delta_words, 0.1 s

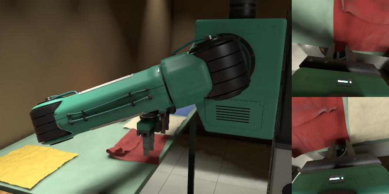R 77 447 1147, 0 100 0, 37 0 93, 35. L 6 447 942, -1 100 0, 36 0 93, 35. Base. Camera 489, 0 26 97, 100 1 0

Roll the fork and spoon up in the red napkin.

R right 10 down 11 near 3 tipaway 0 L right 18 down 11 near 5 tipaway 0 B500500500
